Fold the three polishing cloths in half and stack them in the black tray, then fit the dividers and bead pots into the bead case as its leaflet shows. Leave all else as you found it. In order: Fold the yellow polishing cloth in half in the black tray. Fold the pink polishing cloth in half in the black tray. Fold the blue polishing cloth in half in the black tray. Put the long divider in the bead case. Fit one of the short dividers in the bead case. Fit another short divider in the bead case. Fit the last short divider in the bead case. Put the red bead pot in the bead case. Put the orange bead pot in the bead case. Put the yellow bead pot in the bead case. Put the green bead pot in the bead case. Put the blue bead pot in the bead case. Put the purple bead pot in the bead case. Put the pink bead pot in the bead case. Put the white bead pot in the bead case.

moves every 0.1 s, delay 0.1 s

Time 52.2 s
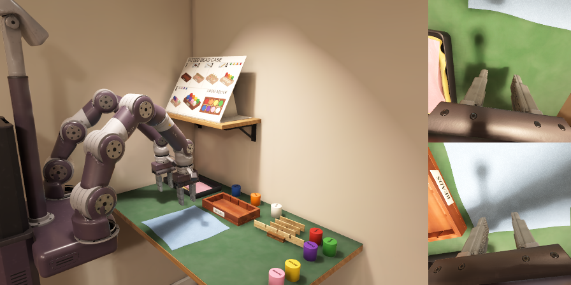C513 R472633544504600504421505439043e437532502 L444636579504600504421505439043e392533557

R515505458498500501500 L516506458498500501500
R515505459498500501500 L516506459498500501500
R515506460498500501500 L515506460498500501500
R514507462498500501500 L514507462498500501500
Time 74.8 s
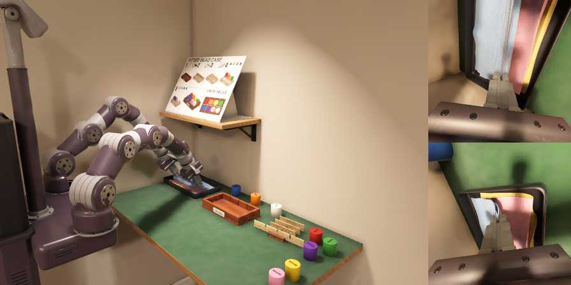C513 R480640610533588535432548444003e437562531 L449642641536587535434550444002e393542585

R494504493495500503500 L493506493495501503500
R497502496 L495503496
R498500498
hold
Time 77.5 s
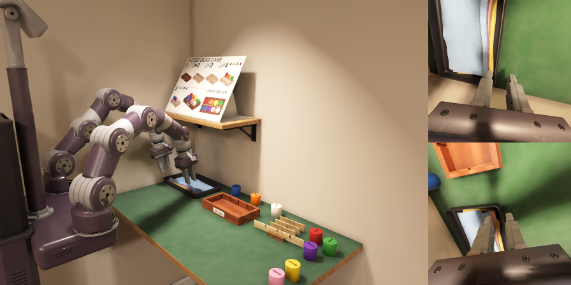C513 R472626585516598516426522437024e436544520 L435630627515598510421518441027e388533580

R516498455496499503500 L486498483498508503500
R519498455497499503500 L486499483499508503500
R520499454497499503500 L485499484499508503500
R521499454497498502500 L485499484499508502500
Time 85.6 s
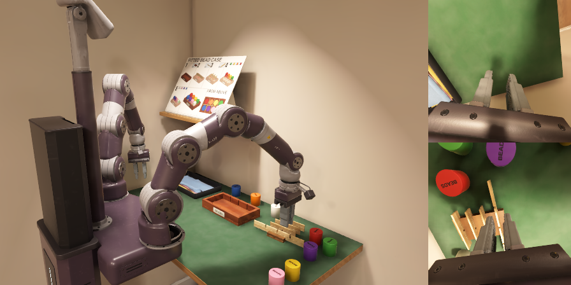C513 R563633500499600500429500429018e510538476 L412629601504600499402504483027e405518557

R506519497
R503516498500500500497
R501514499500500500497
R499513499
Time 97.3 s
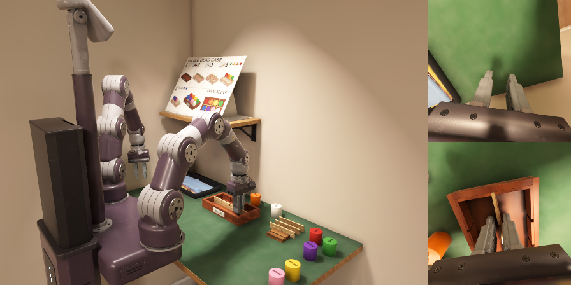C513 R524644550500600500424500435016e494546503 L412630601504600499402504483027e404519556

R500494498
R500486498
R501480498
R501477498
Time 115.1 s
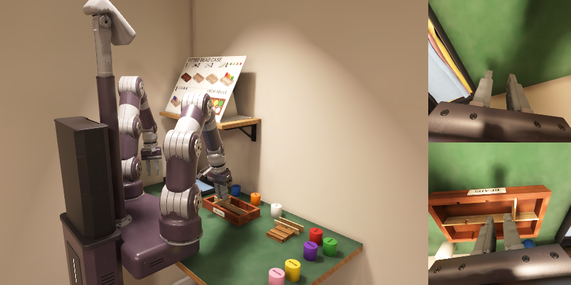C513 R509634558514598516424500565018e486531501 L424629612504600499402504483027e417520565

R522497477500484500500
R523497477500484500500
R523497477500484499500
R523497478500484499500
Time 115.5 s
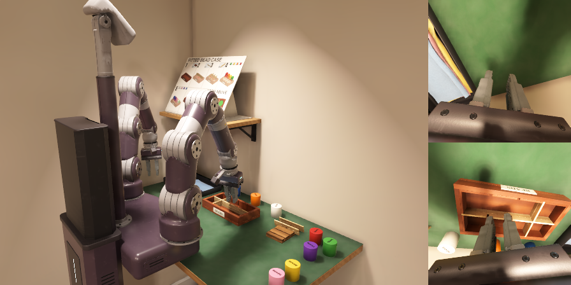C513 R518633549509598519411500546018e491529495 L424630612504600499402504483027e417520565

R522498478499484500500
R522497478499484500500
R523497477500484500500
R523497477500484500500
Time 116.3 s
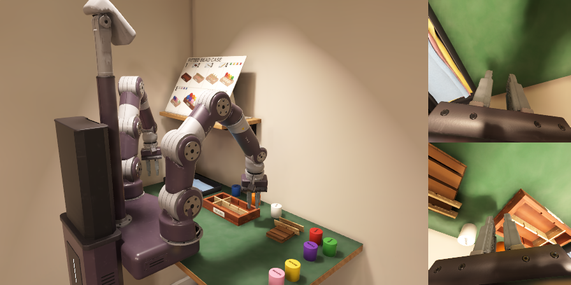C513 R537631531500598521400500502018e500528486 L424629612504600499402504483027e417520565

R523501484500484499500
R523502487500484499500
R523502489500484500500
R523502489499484500500
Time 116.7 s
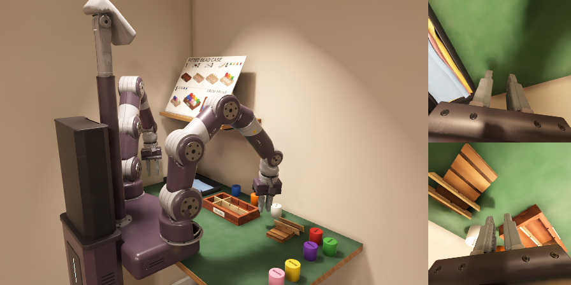C513 R547631525495598521403500478018e506531485 L424629612504600499402504483027e417520565

R523503489500484499500
R522503489500484499500
R522502488500484499500
R522502488500485500500
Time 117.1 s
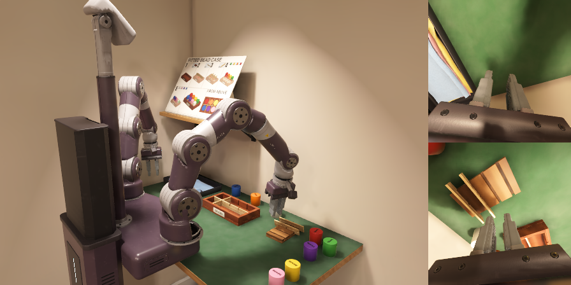C513 R557633521490598519411500455018e514535485 L424629612504600499402504483027e417520565

R522503489500485500500
R522503489500485499500
R519505490500487499500
R514508492500490500500e516507501 Le499500500
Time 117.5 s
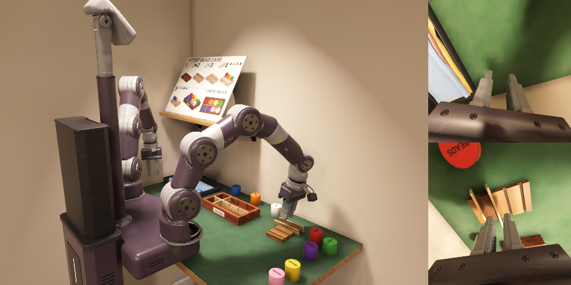C513 R567634516487598516423500436018e522540485 L424629612504600499402504483027e417520565

R509511495500494500500
R504513496
R501513498
R500511499
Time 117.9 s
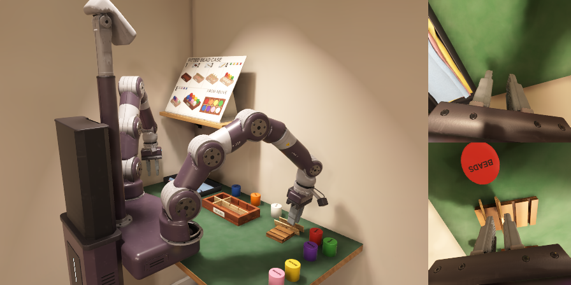C513 R571638514484598515430499429018e528543485 L424629612504600499402504483027e417520565

R499511499
R499511499
R499508499
R500505500
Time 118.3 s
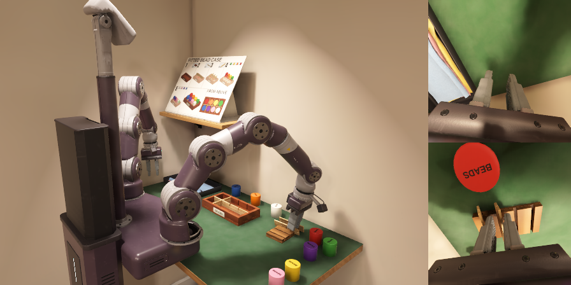C513 R571644514485598515429500429018e530546486 L424629612504600499402504483027e417520565

hold
hold
hold
R499499499500500500495
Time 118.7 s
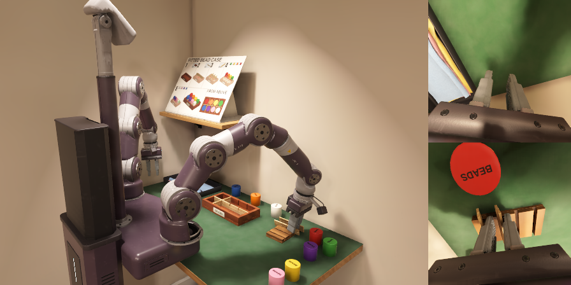C513 R571645514485598515429500429018e530547486 L424629612504600499402504483027e417520565

hold
R500499500500500500497
hold
hold
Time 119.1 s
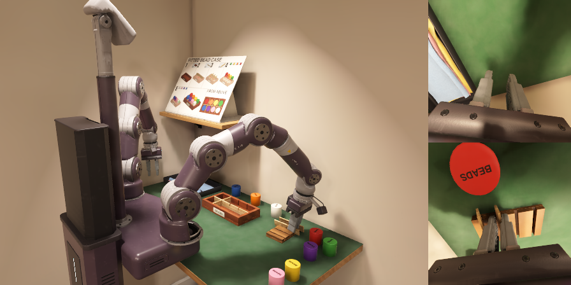C513 R571645514485598515429500429010e530547486 L424629612504600499402504483027e417520565

hold
hold
hold
R500499499500500499503
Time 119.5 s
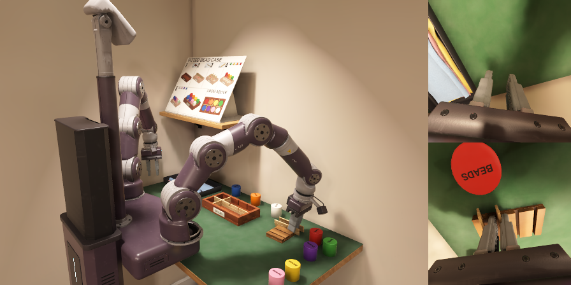C513 R572645514485598515429500429010e530547486 L424629612504600499402504483027e417520565

hold
R499499500500500500495
hold
hold
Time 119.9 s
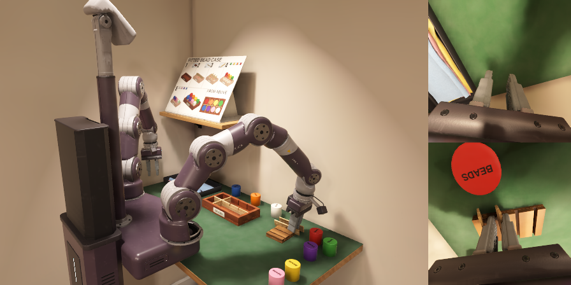C513 R572645514485598514429500429006e530547486 L424629612504600499402504483027e417520565

R500500499
R500500499500500500494
hold
hold
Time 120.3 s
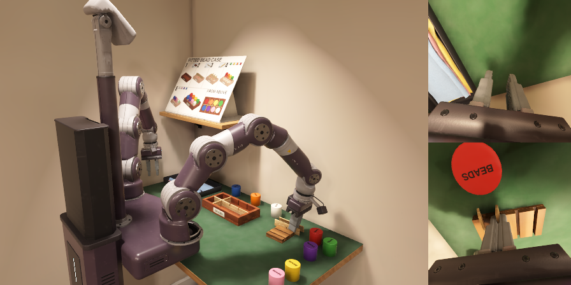C513 R572645514485598514429500429003e530547486 L424629612504600499402504483027e417520565

hold
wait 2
R499497499
R499495499
R500492499
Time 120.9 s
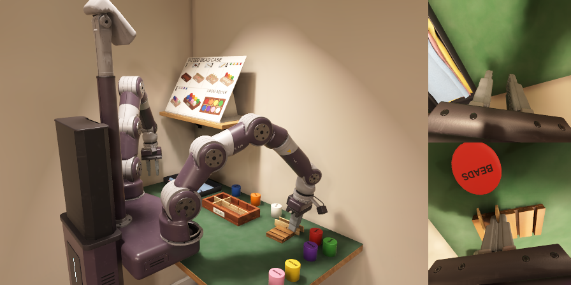C513 R572645514485598514429500429003e530547486 L424629612504600499402504483027e417520565

R500490500
R500488500
R499487500
R498485499
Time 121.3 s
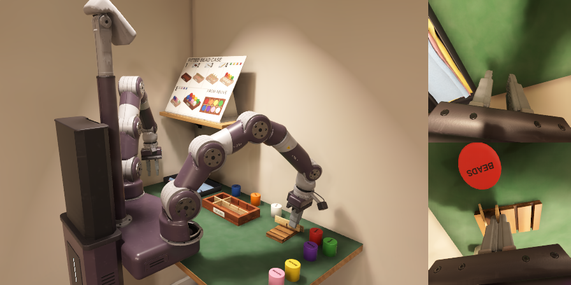C513 R572641514485598514429500429003e529545486 L424629612504600499402504483027e417520565

R497483500501501500500
R495482501501503500500
R491484502500505500500
R486488504500509500500
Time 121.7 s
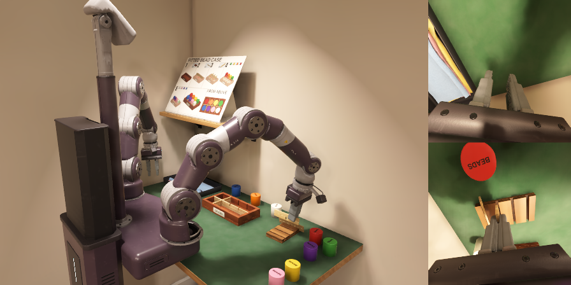C513 R570634514486598516427501431003e526541484 L424629612504600499402504483027e417520565

R482493506500513500500
R480495507500515501500
R479496507500516501500
R479497507500516500500
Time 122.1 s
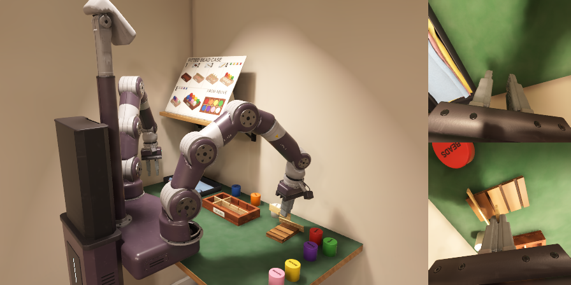C513 R563631517489598518416500446003e519536484 L424629612504600499402504483027e417520565

R478497508500516500500
R478497507500516500500
R479497507500516500500
R479497507500516501500
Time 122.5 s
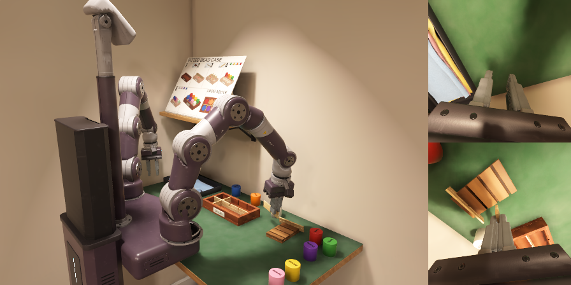C513 R554630520494598520405501468003e512531484 L424629612504600499402504483027e417520565

R479497508500516501500
R479498509500516500500
R479498511500516500500
R480498514500516500500
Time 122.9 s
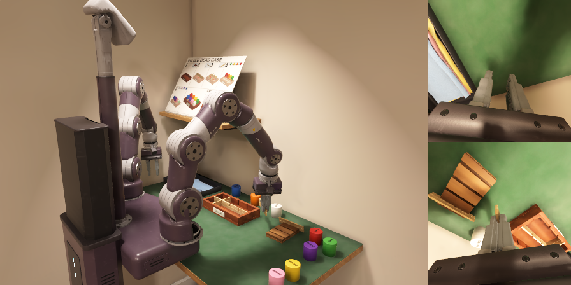C513 R545630524499598521400500491003e505528484 L424629612504600499402504483027e417521565

R481499516501516500500
R481500517501516500500
R480500517501516500500
R480500517500516500500
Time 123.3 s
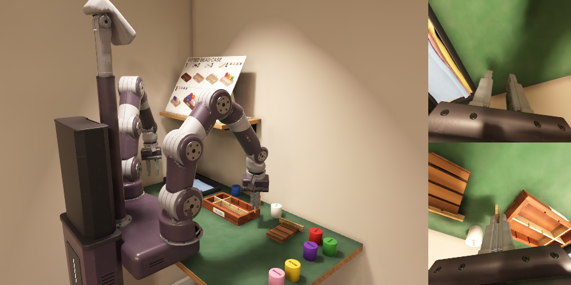C513 R537630531504598521401501514003e499527486 L424629612504600499402504483027e417521565

R480500517500516500500
R481500517501516501500
R481500517501516501500
R480500517500516500500
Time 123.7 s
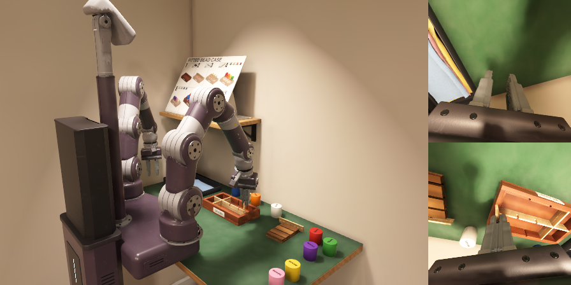C513 R529630538508598520407501537003e495526489 L424629612504600499402504483027e417520565

R480500517500516500500
R481500517501517500500
R481500517501517500500
R481501516501516500500
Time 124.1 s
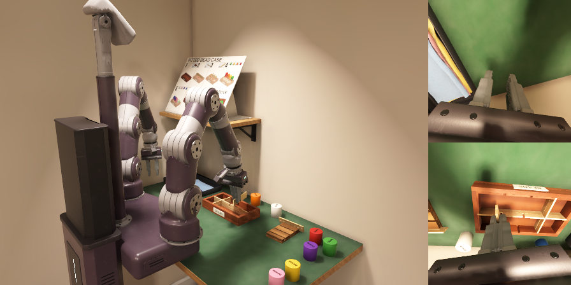C513 R521631546513598517418501558003e491526493 L424630612504600499402504483027e417520565

R481501515501515500500
R483503514500513501500
R486505512500510501500
R490508508500507500500
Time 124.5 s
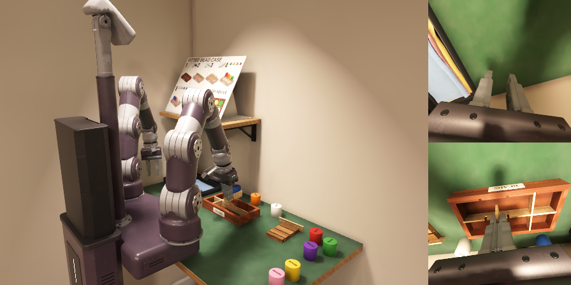C513 R513632552516598514432501573003e487528497 L424629612504600499402504483027e417520565

R493509505
R496508502501501500500
R498506501
hold
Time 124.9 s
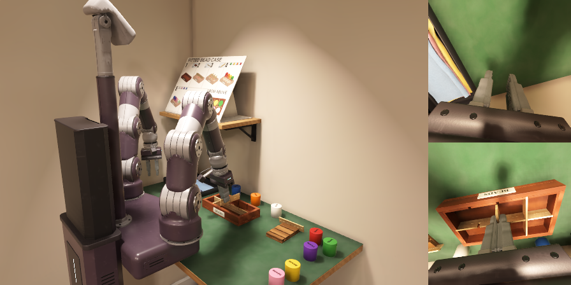C513 R511635555517598513435501576003e487530501 L424630612504600499402504483027e417520565

hold
R500499499
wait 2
R500500499
R501501499
R501502499
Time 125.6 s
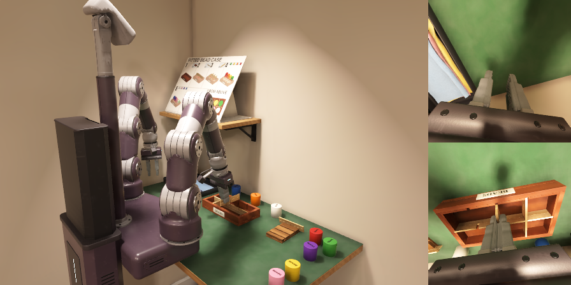C513 R511636555517598514435501576003e487531502 L424630612504600499402504483027e417521565

R500503499
R499504499
R500503498
R500502498
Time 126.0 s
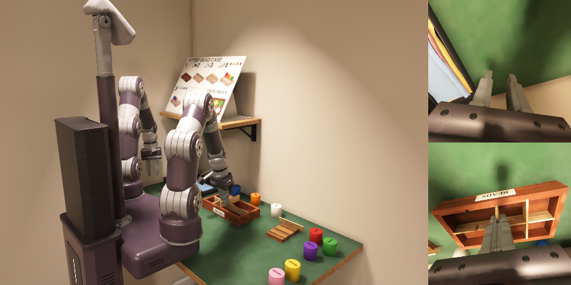C513 R511638555517598514435501576003e487531503 L424630612504600499402504483027e417521565

R500500499
hold
hold
R500501499
R500503499
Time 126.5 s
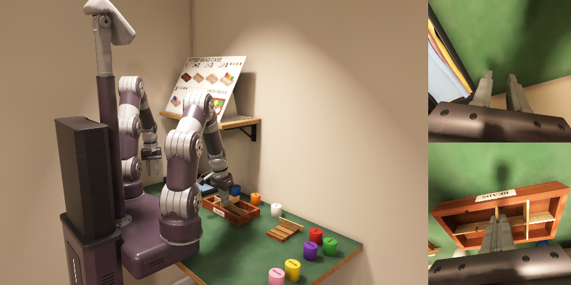C513 R511638555517598514435501576003e487532503 L424630612504600499402504483027e417521565

R500505498
R500505498
R500505499
R500504499
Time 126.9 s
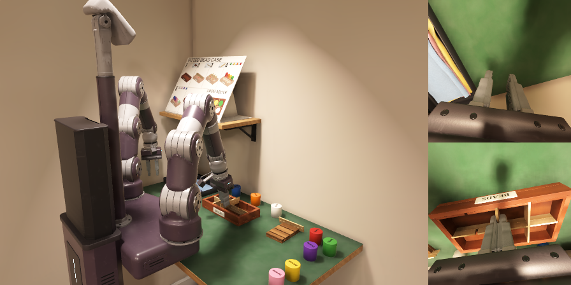C513 R511640555517598514435500576003e487532504 L424630612504600499402504483027e417521565

R500502499
hold
hold
hold
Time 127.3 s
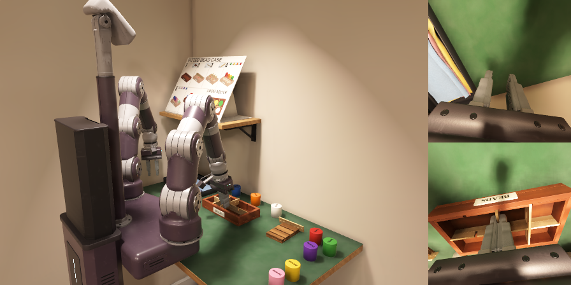C513 R511642555517598514435501576003e488533505 L424630612504600499402504483027e417521565

hold
hold
R500499498
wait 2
R500502498
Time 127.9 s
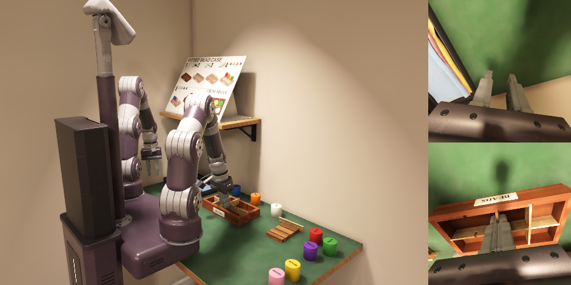C513 R511641555517598514435500576003e488533505 L424630612504600499402504483027e417521565

R500503498
R500504498
R500504498
R500505498
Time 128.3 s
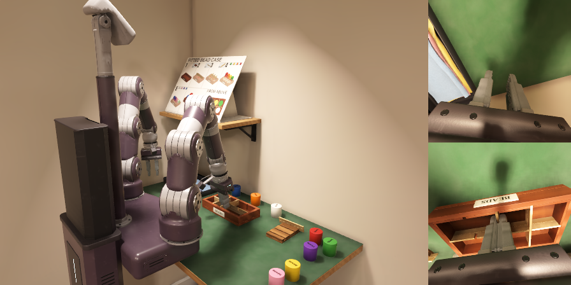C513 R511643555517598514435500576003e488534505 L424630612504600499402504483027e417520565

R500504498
hold
hold
R500501498500500500512
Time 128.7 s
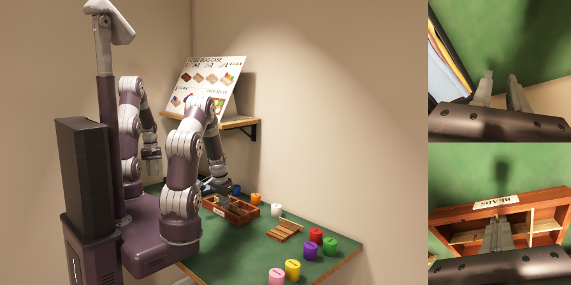C513 R511644555517598514435500576003e488534506 L424630612504600499402504483027e417520565

R500499498500500500515
R501495500
R500492500
R500488499
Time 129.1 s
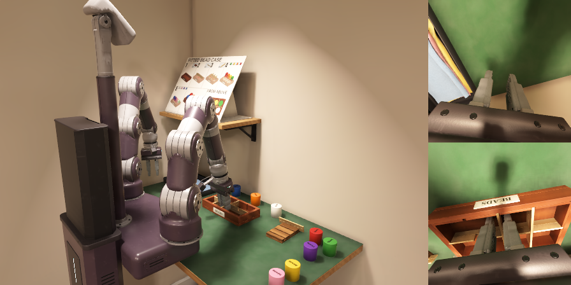C513 R511643555517598514435500576018e488534506 L424630612504600499402504483027e417521565

R499485498
R500482497
R502482496
R502488496
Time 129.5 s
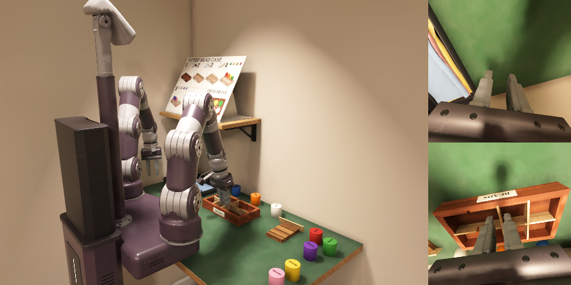C513 R511637554517598514435500576018e487531502 L424630612504600499402504483027e417521565

hold
R500499499
hold
hold
R504499495500497500500
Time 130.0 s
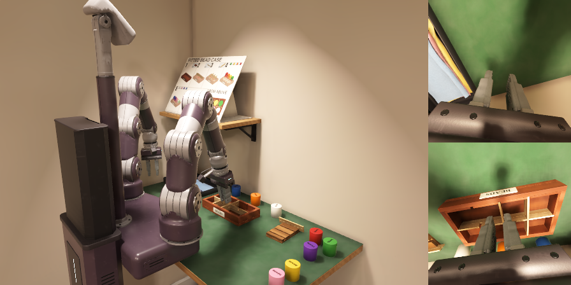C513 R511635554517598514435500576018e487530501 L424630612504600499402504483027e417521565

R509499492500492500500
R515498488500488500500
R518497486500485500500
R519497484500484500500
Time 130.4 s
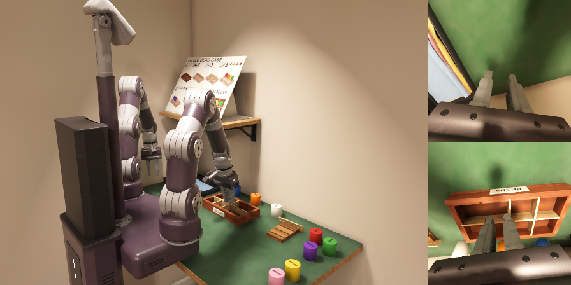C513 R516635550515598516426500567018e488529499 L424630612504600499402504483027e417521565

R520498484500484500500
R520498484500483500500
R519498484500483500500
R519498484500483500500
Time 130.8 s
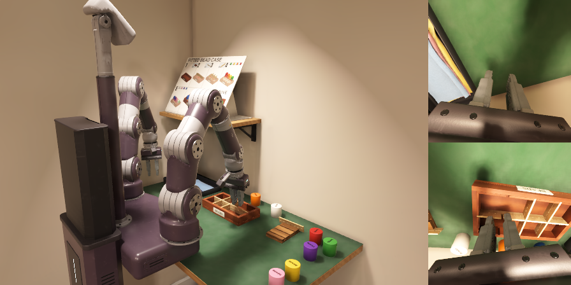C513 R524634544510598519412500548018e493528494 L424630612504600499402504483027e417521565

R519498483500484500500
R520498484500484499500
R519498484500483499500
R519498484499483500500
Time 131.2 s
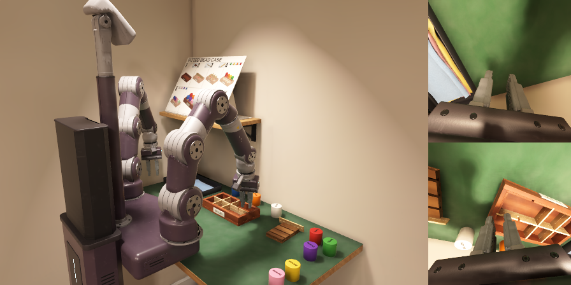C513 R532633538506598521403500526018e497528491 L424629612504600499402504483027e417521565

R519498483499483500500
R519498484500483500500
R519498484500484500500
R521499485500484499500
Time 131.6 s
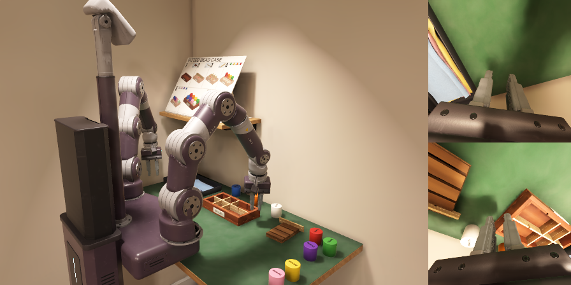C513 R540633532500598521400499501018e502529488 L424629612504600499402504483027e417521565

R523500487500483499500
R524502489500483500500
R525503491500484500500
R526503491500484499500
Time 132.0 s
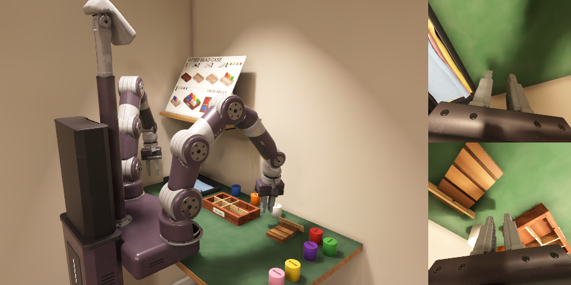C513 R550633527495598521403500477018e509531487 L424629612504600499402504483027e417521565

R526503491500484499500
R525503491500484500500
R525503491500484500500
R526503491500483499500
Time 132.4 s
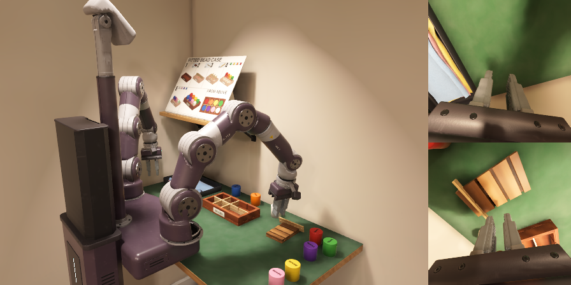C513 R561635524490598519411499455018e518536487 L424629612504600499402504483027e417521565

R526504491500483499500
R526503492500484499500e522513501 Le499500500
R524504492500486499500e523509502 Le500501500
R518507494500490500500e519508502
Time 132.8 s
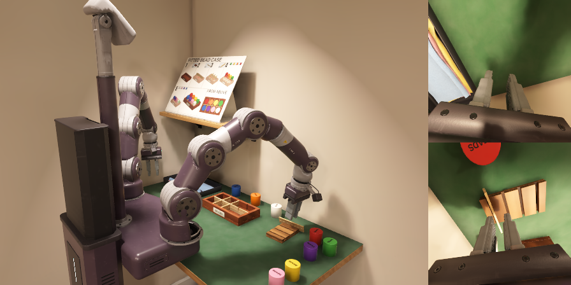C513 R572636520486598516424500435018e527542488 L424629612504600499402504483027e417520565

R512510497500494500500e515508502 Le500500502
R507510498500497499500
R503511499
R501511499
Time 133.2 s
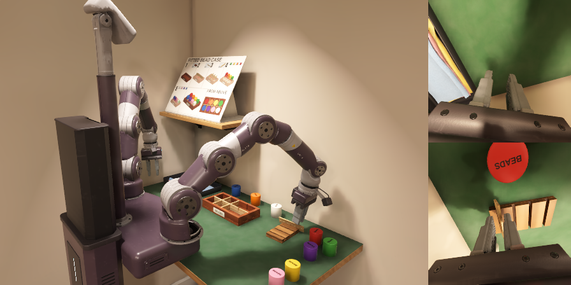C513 R577640519485598514430500429018e533546489 L424630612504600499402504483027e417520566

R499510500
R499508500
R499505500
R499502499
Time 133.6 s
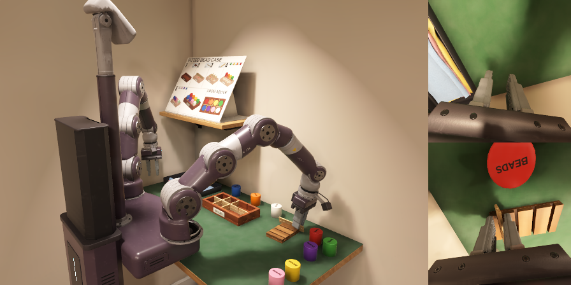C513 R577644519485598514430500429018e535548490 L424629612504600499402504483027e417520565

R499500499
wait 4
R499499500
hold
hold
hold
R500499499500500500495
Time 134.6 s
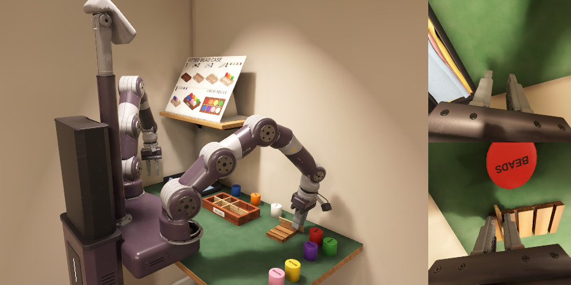C513 R577645519485598514430500429018e535548490 L424629612504600499402504483027e417520565

R500499500
hold
hold
R499500499501500500497
